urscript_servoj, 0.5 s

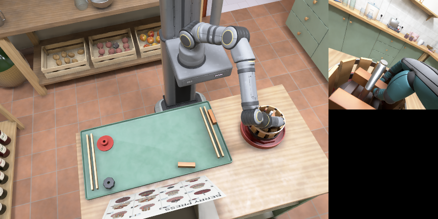R joints -32 54 -34 78 84 73 -92, 525 234 105, -25 25 -94, 39 91 14, 6, tips 13 26 104, 13 52 105, 6 38 52. Torso joints 585. Base. Camera 942 -305 1128, -51 8 -85, 24 97 -5
servoj([-0.5658, 0.9345, -0.5979, 1.3578, 1.4576, 1.2752, -1.6069])
rq_move(236)
set_thumb([0.013, 0.026, 0.104])
set_index([0.013, 0.052, 0.105])
set_middle([0.006, 0.038, 0.052])
set_torso([0.585])
set_base([0.000, 0.000, 0.0000])

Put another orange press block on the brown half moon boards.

servoj([-0.5777, 0.9522, -0.6199, 1.3571, 1.4835, 1.2862, -1.6138])
rq_move(255)
set_thumb([0.014, 0.038, 0.100])
set_index([0.015, 0.040, 0.102])
set_middle([0.006, 0.038, 0.053])
set_base([0.000, 0.000, -0.0001])
